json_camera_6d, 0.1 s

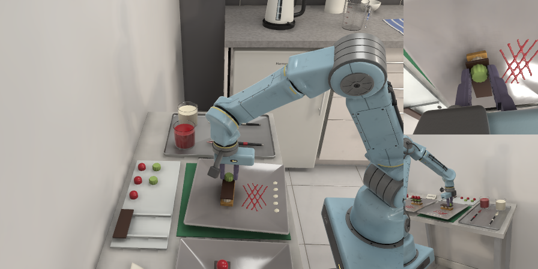R 64 112 1004, 2 81 58, 99 6 -13, 25. Camera 728, -2 -81 -58
{"arm": {"position": [0.064, 0.112, 1.004], "rotation": [0.139, -0.580, 0.803, 0.990, 0.063, -0.126], "gripper": 0.025}}

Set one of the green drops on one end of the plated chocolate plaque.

{"arm": {"position": [0.064, 0.112, 1.004], "rotation": [0.140, -0.580, 0.803, 0.990, 0.063, -0.126], "gripper": 0.024}}
